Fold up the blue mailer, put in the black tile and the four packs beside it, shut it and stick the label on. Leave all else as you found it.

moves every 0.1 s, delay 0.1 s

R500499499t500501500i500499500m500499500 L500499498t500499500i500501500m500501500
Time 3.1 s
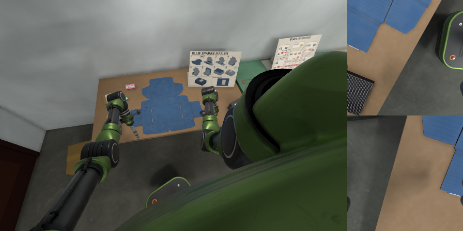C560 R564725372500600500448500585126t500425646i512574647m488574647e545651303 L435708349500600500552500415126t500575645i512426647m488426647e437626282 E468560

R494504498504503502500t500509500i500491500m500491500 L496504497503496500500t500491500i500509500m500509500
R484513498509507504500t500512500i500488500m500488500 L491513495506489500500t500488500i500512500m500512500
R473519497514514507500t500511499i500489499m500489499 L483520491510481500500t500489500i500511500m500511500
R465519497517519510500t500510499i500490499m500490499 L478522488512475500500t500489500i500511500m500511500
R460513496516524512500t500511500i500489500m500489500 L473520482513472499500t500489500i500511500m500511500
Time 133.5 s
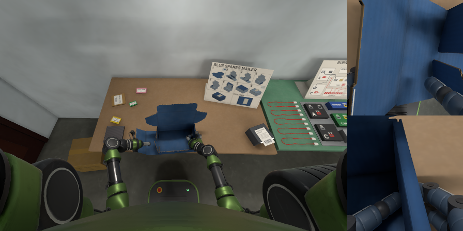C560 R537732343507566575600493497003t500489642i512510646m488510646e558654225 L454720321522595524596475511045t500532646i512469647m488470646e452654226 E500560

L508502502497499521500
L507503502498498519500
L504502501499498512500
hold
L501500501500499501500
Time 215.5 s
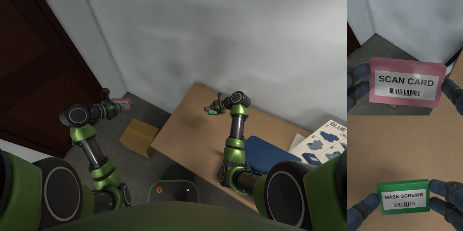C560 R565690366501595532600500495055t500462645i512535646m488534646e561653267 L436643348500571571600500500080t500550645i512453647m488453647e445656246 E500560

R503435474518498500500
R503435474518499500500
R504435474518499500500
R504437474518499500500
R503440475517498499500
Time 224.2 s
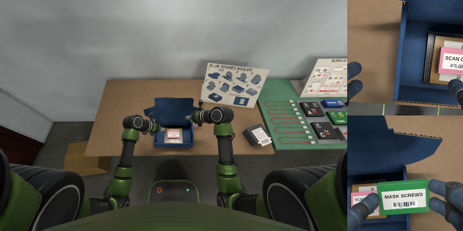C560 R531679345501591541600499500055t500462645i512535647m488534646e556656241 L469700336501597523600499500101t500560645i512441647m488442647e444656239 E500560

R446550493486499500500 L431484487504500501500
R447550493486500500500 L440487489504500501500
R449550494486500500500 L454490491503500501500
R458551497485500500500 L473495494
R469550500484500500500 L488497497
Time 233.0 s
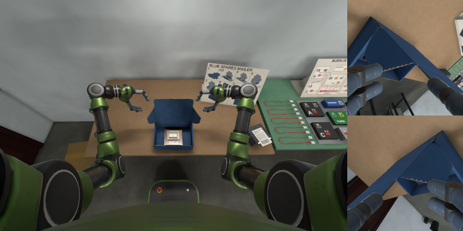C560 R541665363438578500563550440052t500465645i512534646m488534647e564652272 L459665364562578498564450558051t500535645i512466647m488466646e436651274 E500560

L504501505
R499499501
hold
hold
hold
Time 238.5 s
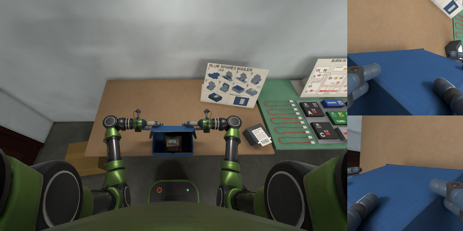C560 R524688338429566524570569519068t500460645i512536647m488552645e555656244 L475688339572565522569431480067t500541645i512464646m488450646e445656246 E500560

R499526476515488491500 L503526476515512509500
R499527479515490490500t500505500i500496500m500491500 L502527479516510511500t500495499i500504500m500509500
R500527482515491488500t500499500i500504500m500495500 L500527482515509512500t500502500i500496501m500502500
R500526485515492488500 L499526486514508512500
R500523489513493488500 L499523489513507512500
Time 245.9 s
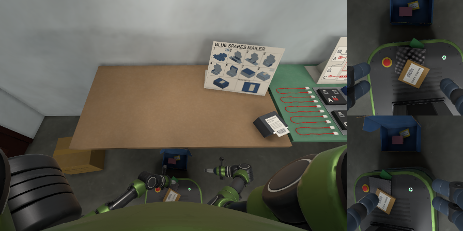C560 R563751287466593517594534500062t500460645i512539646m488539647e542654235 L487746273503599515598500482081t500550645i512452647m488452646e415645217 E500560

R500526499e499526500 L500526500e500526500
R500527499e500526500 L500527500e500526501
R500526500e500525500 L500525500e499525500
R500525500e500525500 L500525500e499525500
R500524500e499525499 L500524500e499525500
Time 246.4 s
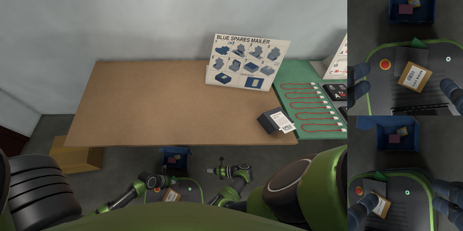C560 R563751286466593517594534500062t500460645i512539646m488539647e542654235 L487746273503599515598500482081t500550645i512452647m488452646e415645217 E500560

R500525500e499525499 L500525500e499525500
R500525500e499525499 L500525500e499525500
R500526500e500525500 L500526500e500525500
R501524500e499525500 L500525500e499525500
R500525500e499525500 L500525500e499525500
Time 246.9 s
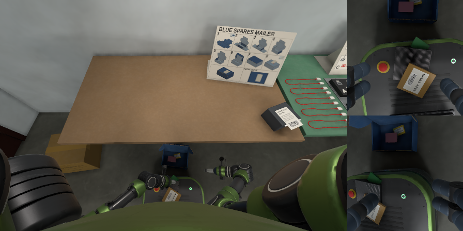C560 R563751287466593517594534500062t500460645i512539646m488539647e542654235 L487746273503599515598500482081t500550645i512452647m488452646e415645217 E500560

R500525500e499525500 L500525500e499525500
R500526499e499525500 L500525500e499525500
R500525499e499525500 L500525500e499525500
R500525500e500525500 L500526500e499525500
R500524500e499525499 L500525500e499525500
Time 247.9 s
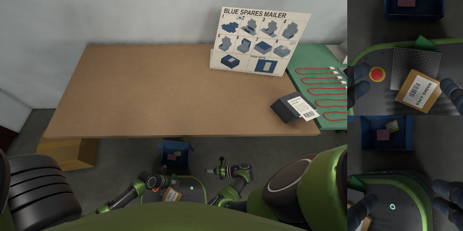C560 R563751287466593517594534500062t500460645i512539646m488539647e542654235 L487746273503599515598500482081t500550645i512452647m488452646e415645217 E500560

R500524500e499525499 L500524500e499525500
R500521500e497525498 L500521500e498524499
R500517500e496523497 L500517500e497522498
R500513499e497517498 L500513500e498517499
R500509499e499511499 L500509499e499510500
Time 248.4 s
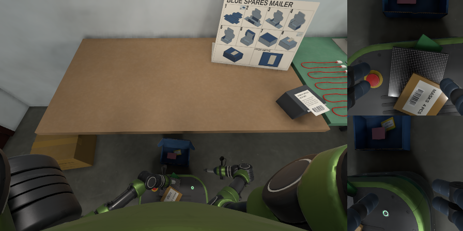C560 R563749287466593517594534500062t500460645i512539646m488539647e542654235 L487744273503599515598500482081t500550645i512452647m488452646e414645217 E500560

L500505500
R500503500
L500501500
hold
hold
L503506492500504501500t500505500i500494499m500494500
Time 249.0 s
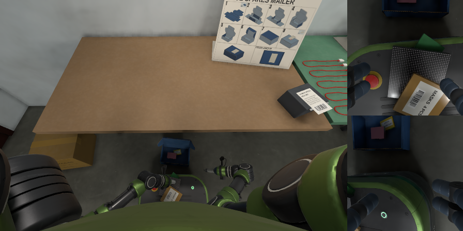C560 R563749286466593517594534500062t500460645i512539646m488539647e542655234 L487744273503599515598500482081t500550645i512452647m488452646e414646216 E500560

L507512483500508501500t500514500i500486499m500486500
L510519474499513501500t500521500i500483500m500481500
L512522469499516501500t500518500i500482500m500483500
L513524466498518502500i500489500
L514523466499518502500t500506499i500491499m500492499
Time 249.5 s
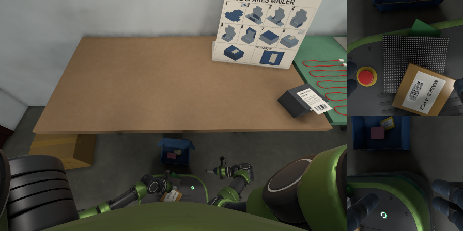C560 R563749286466593517594534500062t500460645i512539646m488539647e542655234 L490750265504599514595501469120t500570646i512433647m488433647e411647224 E500560

L512521470498516502500t500504499
L510517476499513501500
L506510485499508500500t500501500
L503504493
L500501498499501500500
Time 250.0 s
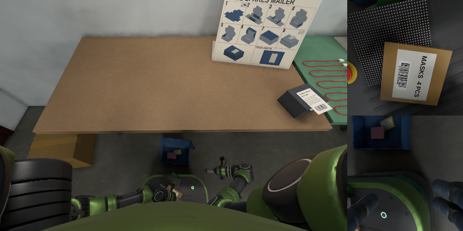C560 R563749286466593517594534500062t500460645i512539646m488539647e541655234 L495758253504599512586503448126t500577645i512424646m488425646e412650236 E500560

hold
hold
hold
L501512499t500497501i500504501m500503501
L503523498501501500500i500502501m500501501
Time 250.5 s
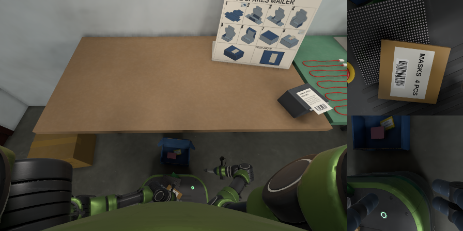C560 R563750286466593517594534500062t500460645i512539646m488539647e542655234 L495759253504599511585503447126t500576645i512424646m488425646e413650236 E500560

L504531497502502500500t500492503i500505502m500505502
L504530497t500497501i500503501m500503501
L502521498t500495502i500506502m500506502
L500510498501500500500t500493502i500507502m500508502
Lt500503498i500498499m500499499
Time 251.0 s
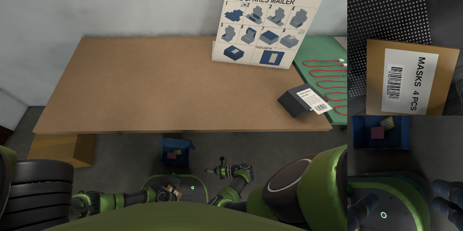C560 R563750286466593517594534500062t500460645i512539646m488539647e541655234 L497770252504599513584504446124t500570647i512430648m488429648e420653240 E500560

hold
L500500500m500495498
hold
hold
L500501500
L500503500
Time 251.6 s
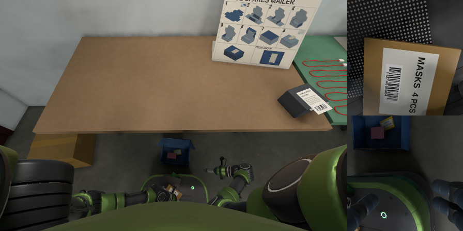C560 R563750286466593517594534500062t500460645i512539646m488539647e542655234 L496770252504599514584504446126t500573645i512428647m488429647e421653240 E500560

L500504500
L500504500
L501503500
L501503500
L500503500
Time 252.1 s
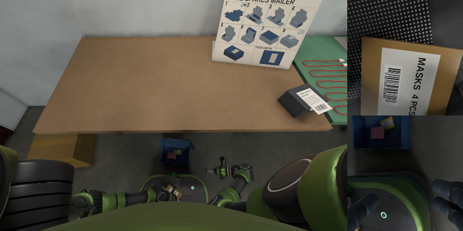C560 R563750286466593517594534500062t500460645i512539646m488539647e542655234 L496772252504599514584504446126t500573645i512428647m488429647e422653241 E500560

L500503499
L500502499
L500503499
L499499500
L499499500m500501501
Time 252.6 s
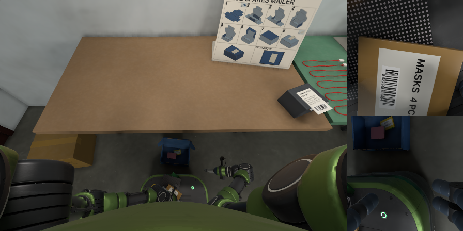C560 R563750286466593517594534500062t500460645i512539646m488539647e542655234 L497773252504599514584504446126t500573645i512427646m488427646e423653241 E500560

hold
Li500502501
Lm500502501
hold
hold
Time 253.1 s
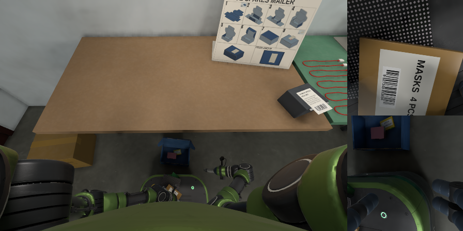C560 R563750286466593517594534500062t500460645i512539646m488539647e542655234 L496773252504599514584504446126t500573645i512428647m488428647e423653241 E500560

L500500499500500501500t500492500i500508500m500508500
L501501499501500502500t500487500i500512500m500512500
Lt500488500i500511500m500511500
Lt500497500i500503500m500503500
Lt500496501i500503501m500503501
Lt500491502i500507502m500507502
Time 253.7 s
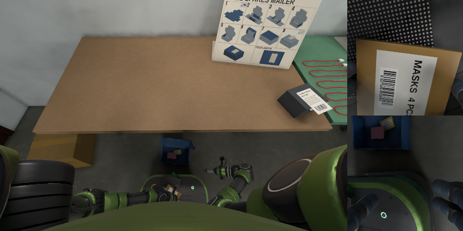C560 R563750286466593517594534500062t500460645i512539646m488539647e541655234 L497773252502599515584507446108t500562645i512437646m488437646e423654242 E500560

Lt500486502i500511502m500511502
Lt500488502m500511502
Lt500488501i500512501m500512501
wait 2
L500493500i500511502
L500486500
L500479500
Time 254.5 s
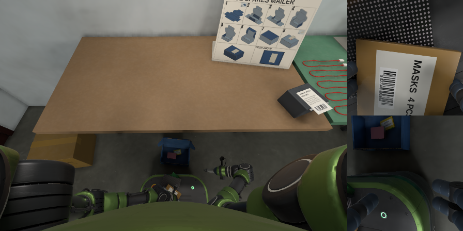C560 R563750286466593517594534500062t500460645i512539646m488539647e541655234 L497772252502599515584507446104t500560646i512439647m488438646e423653241 E500560

L500477500
L500478500
L500480500
L500487500
hold
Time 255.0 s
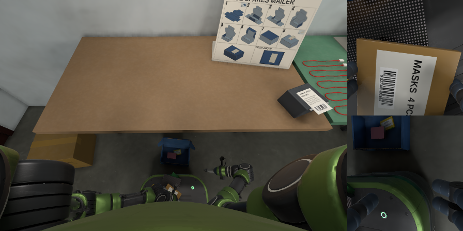C560 R563750286466593517594534500062t500460645i512539646m488539647e542655234 L497762252502599515584506446104t500560646i512439647m488438646e416651240 E500560

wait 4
L499500500
hold
hold
L500500500
hold
hold
R501504509501501498500t500501500i500499500m500499500 L505499513499497500500
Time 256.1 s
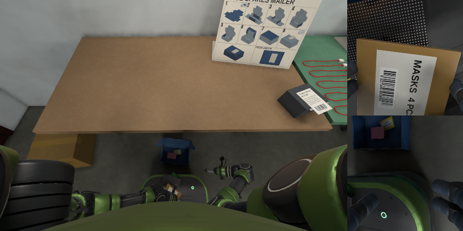C560 R563750286466593517594534500062t500460645i512539646m488539647e542655234 L496762252502599515584506446104t500560646i512439647m488438646e415651240 E500560

R502510520502502495500t500505500i500496500m500496500 L510499528497495499500
R504517535502503491500t500503500i500497500m500497500 L514498548497491498500
R506522545503504488500t500503500 L514497561498488497500
R507525552504505486500t500508499i500494499m500494499 L510498570500486497500
R506526554504505486500t500502500i500498500m500498500 L505498573501485497500
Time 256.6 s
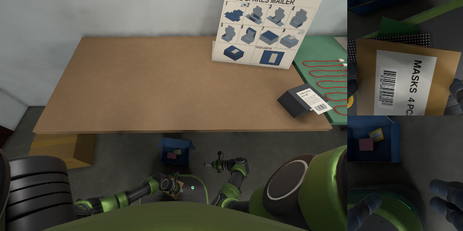C560 R564756299478595520597523497056t500464645i512537646m488536647e546655236 L501761269503599512590502456104t500560646i512439647m488438646e424653234 E500560

R505525554505505486500t500506500i500495500m500495500 L498500573503485498500
R505523552505505486500t500497501i500501501m500501501 L493500573505484499500
R504519544504505488500m500501500 L489501572507484499500
R503514533503504490500m500502500 L487500569507485499500
R501508519 L488500558506488499500
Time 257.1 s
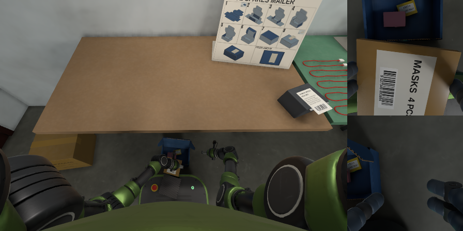C560 R567767321499597526599503490051t500466645i512534647m488534647e556656246 L500761301504598517598500479104t500560646i512439647m488438646e439656237 E500560

L490499544505491499500
L493499525504495500500
L497499511
hold
hold
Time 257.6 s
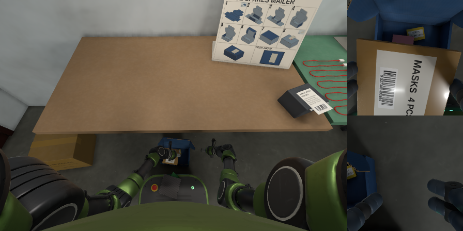C560 R568768325503596527599500489052t500465646i512534647m488534647e558656250 L496761316503597523599500489104t500560646i512439647m488438646e444656244 E500560

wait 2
R500499500
Re499504497 Le499503497
hold
Re497509492 Le497509494
Re496511491 Le496511493
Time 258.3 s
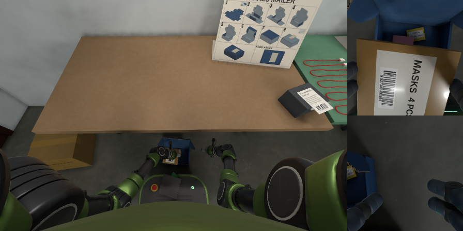C560 R568767325503596527599500489052t500465646i512534647m488534647e557656249 L497760316503597523599500489104t500560646i512439647m488438646e444656244 E500560

Re495514489 L499499499e496513491
Re495515489 L500498500e496514491
Re495516488 Le496515491
R500499500e495518488 L500499500e495517491
Re494519487 Le495518491
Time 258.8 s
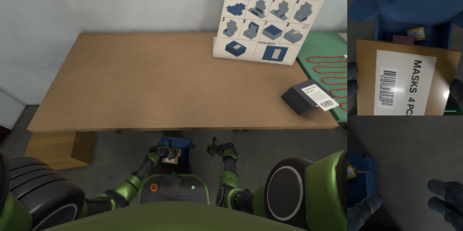C560 R568761325503596527599500489052t500465646i512534647m488534647e555655245 L496754316503597523599500489104t500560646i512439647m488438646e442655240 E500560

Re494520487 Le495520491
R500499499e494522487 Le495521490
Re494523487 Le495522490
Re495524488 Le495523491
Re495524489 Le495524491
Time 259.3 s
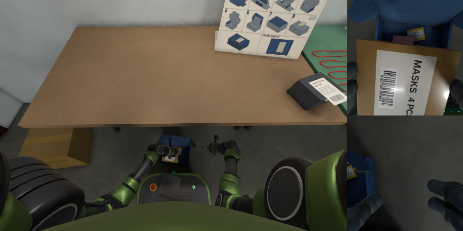C560 R568751325503596527599500489052t500465646i512534647m488534647e553655239 L496744316503597523599500489104t500560646i512439647m488438646e440655236 E500560

Re495524489 Le496524492
Re496524490 Le496524493
Re496524491 Le496524493
Re496524492 Le497524494
Re497524492 Li500510501m500512502e497524494
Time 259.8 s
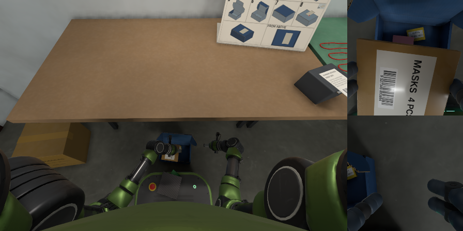C560 R568740325503596527599500489052t500465646i512534647m488534647e551654234 L496733316503597523599500489104t500560646i512439647m488438646e438654233 E500560

Re497524493 Le498524495
Re497524494 Le498524496
Re498524494 Le498524496
Re498524495 Le498524497
Re498524495 Le499524497
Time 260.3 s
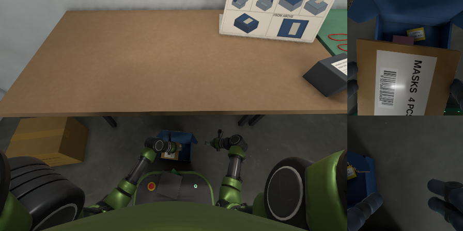C560 R568728325503596527599500489052t500465646i512534647m488534647e549654231 L496722316503597524599500489104t500560646i512439647m488438647e437654231 E500560

Re498524496 Le499524498
Re499524497 Le499524499
Re499524497 Le500524499
Re499524498 Le500525500
Re499525498 Le500525500
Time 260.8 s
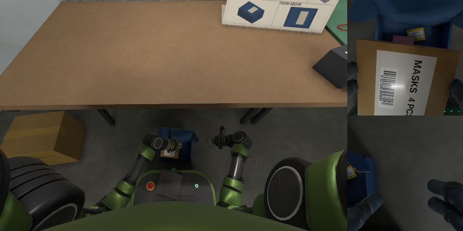C560 R568717325503596527599500489052t500465646i512534647m488534647e549654230 L496711316503597523599500489104t500560646i512439647m488438647e436653230 E500560

R500500500e500525499 Le500526501
Re500523499 Le501523501
Re500519500 L500500500e501520501
Re500515500 Le501516501
Re500513500 Le501513501
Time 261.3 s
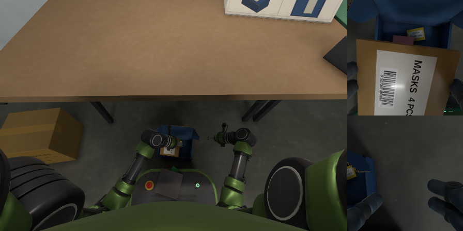C560 R568707325503596527599500489052t500465646i512534647m488534647e548654229 L496701316503597523599500489104t500560646i512439647m488438647e436654230 E500560

R500500500e500511500 Le501511501
R500501500e500509500
Re500507500
hold
hold
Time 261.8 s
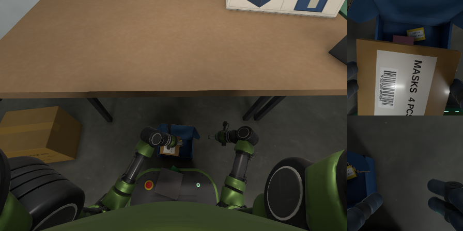C560 R568703325503596527599500489052t500465646i512534647m488534647e548654229 L496696317503597523599500489104t500560646i512439647m488438647e437654230 E500560

hold
R490509500t500504500i500495500m500496500 L487505499
R480520501499500501500t500505500i500494500m500495500 L473510499
R466534500498501501500t500505500m500495500 L457516498
R458542499497501502500t500505500i500494500m500495500 L448518498
R452548497497501502500t500505500i500495500m500495500 L443521497
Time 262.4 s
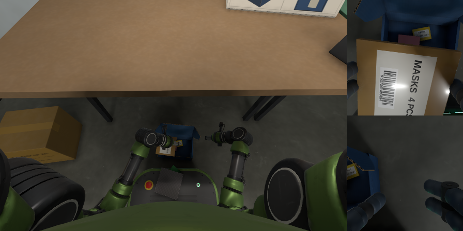C560 R562709325502597526599501489044t500469646i512530647m488530647e549654228 L489699316503597523599500488104t500560646i512439647m488438647e437654226 E500560

R450549495497501502500t500501500i500498500m500499500 L443521497
R448550494498501501500t500505499i500496499m500496500 L450518498
R448549495498501501500t500502500i500499500m500498500 L460514498
R446548498498500500500t500504499i500496499m500497499 L476508499
R446545501497500500500t500499500i500501500m500499500 L489504499
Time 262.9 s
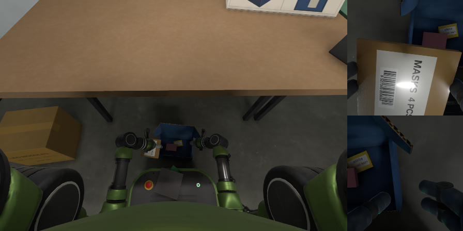C560 R540731324501598521599501487033t500475645i512524647m488525647e555654226 L466707316504597523599499489104t500560646i512439647m488438647e445652219 E500560

R446541504t500499500i500501500
R450538508498500500500
R465541510
R482545510
R495550509
